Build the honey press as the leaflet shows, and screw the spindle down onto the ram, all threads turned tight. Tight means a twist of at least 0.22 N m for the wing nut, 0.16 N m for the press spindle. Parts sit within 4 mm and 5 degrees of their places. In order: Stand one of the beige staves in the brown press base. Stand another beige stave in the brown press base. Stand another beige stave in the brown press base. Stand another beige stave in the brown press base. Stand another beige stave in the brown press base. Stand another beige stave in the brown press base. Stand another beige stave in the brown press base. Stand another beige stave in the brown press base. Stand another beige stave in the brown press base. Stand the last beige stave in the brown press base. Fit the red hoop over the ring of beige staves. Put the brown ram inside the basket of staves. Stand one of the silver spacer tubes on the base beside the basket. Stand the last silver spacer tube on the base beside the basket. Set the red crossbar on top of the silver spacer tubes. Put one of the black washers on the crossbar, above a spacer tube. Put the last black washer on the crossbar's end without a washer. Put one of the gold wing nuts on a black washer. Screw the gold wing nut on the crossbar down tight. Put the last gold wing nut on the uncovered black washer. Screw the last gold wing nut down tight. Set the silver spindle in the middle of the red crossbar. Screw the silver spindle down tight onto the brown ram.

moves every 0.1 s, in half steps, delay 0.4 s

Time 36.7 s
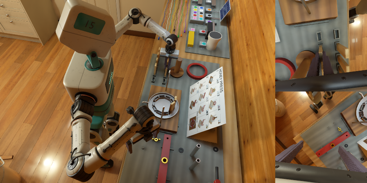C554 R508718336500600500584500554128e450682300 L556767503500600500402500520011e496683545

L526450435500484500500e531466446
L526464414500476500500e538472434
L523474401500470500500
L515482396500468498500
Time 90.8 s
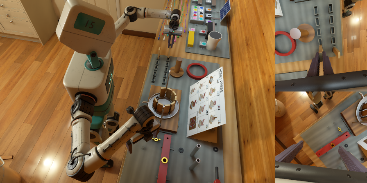C554 R508718336500600500584500554128e450682300 L562744536501600501402500520011e489683551

L471474400498518500500e515474474
L471476400498526500500e520476469
L469478400498530502500e523476464
L469480400498532500500e524476460
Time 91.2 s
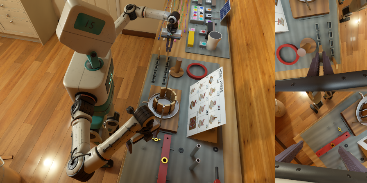C554 R508718336500600500584500554128e450682300 L556735515500600501402500521011e489679549

L471482398500532500500
L471482398500530500500
L471482398498530500500
L471484400498530500500
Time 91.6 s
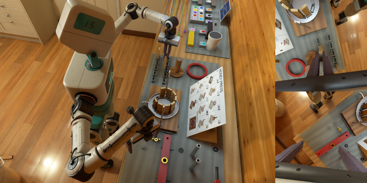C554 R508718336500600500584500554128e450682300 L549730493500600500407500538011e494673542

L471488400498530500500e522476435
L471492400498528500500
L472498406498518500500
L477512417500508500500
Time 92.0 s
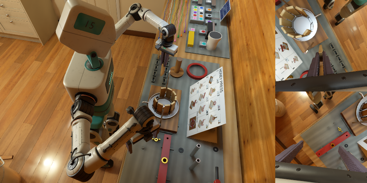C554 R508718336500600500584500554128e450682300 L543726470500600501419500559011e500668531

L486534446
L492556473
L496574493e513524503
L500582500498500500500e513526505
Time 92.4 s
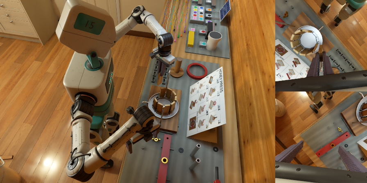C554 R508718336500600500584500554128e450682300 L536724448500600500432500574011e505664516

L500568502
L500548500
L500532500
L500522500
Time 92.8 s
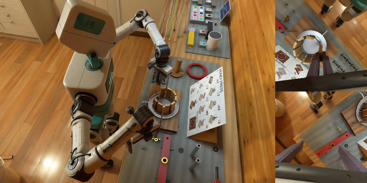C554 R508718336500600500584500554128e450682300 L534736440500600501433500574011e509667510

L500514500
hold
hold
hold
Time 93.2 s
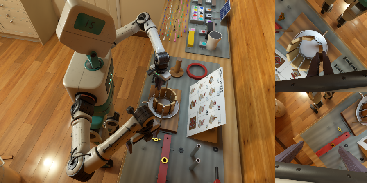C554 R508718336500600500584500554128e450682300 L534747440500600500433500574011e511671511

L500506502
L502516502
L502524502
L500526500500500500516
L500524500
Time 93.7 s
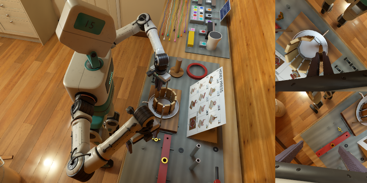C554 R508718336500600500584500554128e450682300 L534749440500600500433500574011e511672511

L500520500
hold
L500504500
hold
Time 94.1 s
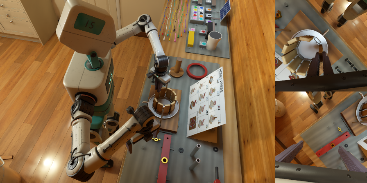C554 R508718336500600500584500554128e450682300 L535753440500600500433500574011e512674511

hold
hold
hold
hold
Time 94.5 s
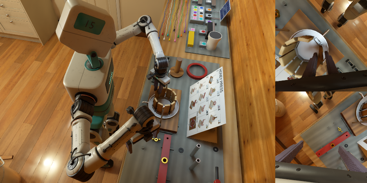C554 R508718336500600500584500554128e450682300 L535757440500600500433500574027e513676511

hold
hold
hold
L500488500
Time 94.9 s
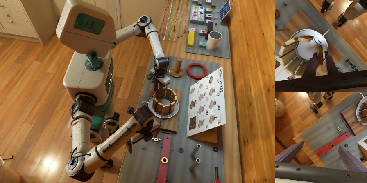C554 R508718336500600500584500554128e450682300 L535757440500600500433500574027e513676511

L500474500
L500458502
L500452510
L504468534500496500500e482482531
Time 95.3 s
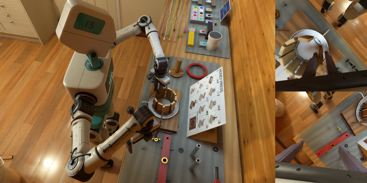C554 R508718336500600500584500554128e450682300 L535757440500600500433500574027e513676511

L506490564500492500500
L507500587500488500500
L510502598500482500500
L509504605500480500500
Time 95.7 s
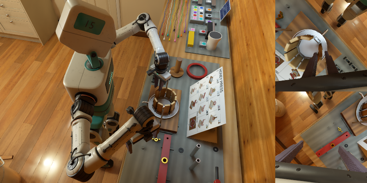C554 R508718336500600500584500554128e450682300 L535748442500600500433500574027e511673512

L509506605502480500500e458512575
L509504603502478502500e454512568
L511504602502478502500e453518564
L511506604502480500500e452522560
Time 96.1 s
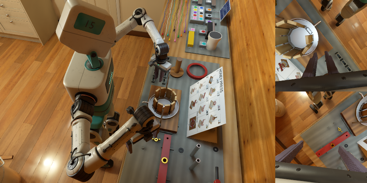C554 R508718336500600500584500554128e450682300 L536747459500600499426501567027e505673527

L509504605500480500500e451524556
L509504603500480500500e452526550
L511506602502480500500e454526543
L511506604502480502500e457524536
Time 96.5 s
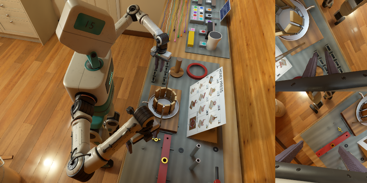C554 R508718336500600500584500554128e450682300 L539749485500600500415500553027e495677544

L509506605502480502500
L509508603502480500500
L511508602502480500500
L511508602502484500500
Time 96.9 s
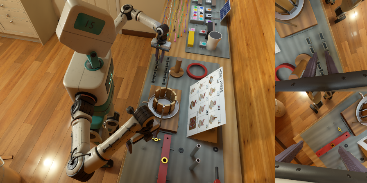C554 R508718336500600500584500554128e450682300 L540750505500600499409501541027e483683555

L510506600502488500500
L507508595
L509508584502498500500
L507512558e495502503
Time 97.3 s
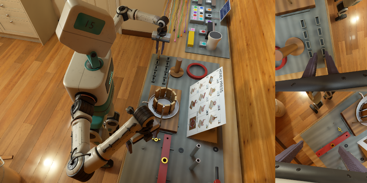C554 R508718336500600500584500554128e450682300 L543751531500600499403500525027e475689562

L503518532e496496501
L501520514e498500500
L501518504e500504500
L500512500500500500500e500502500
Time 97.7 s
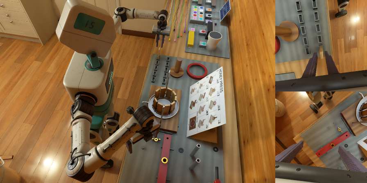C554 R508718336500600500584500554128e450682300 L544753551500600500402500520027e471693564

Le500500500
hold
hold
L502508500
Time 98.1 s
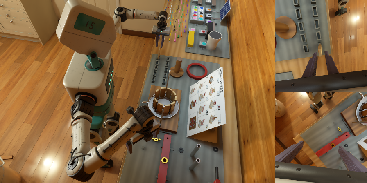C554 R508718336500600500584500554128e450682300 L544757554500600500402500521027e470693564

L503518497500500500494
L505532497
L503540497
L502534500
L500522500
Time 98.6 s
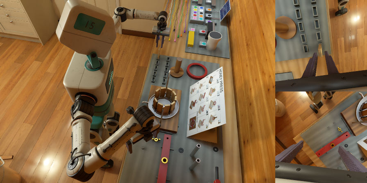C554 R508718336500600500584500554128e451682300 L544758554500600500402500521027e470693564

L500510500
L500504500
hold
L500500500500498500479
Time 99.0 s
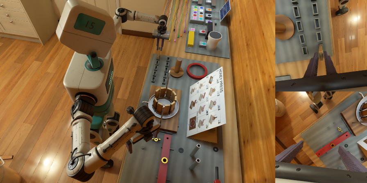C554 R508718336500600500584500554128e450682300 L545766553500600500402500521021e471694564

hold
hold
hold
hold
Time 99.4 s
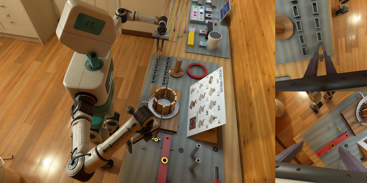C554 R508718336500600500584500554128e450682300 L545767553500600500402500521021e471695564

hold
L500498500
L500486500
L500472498
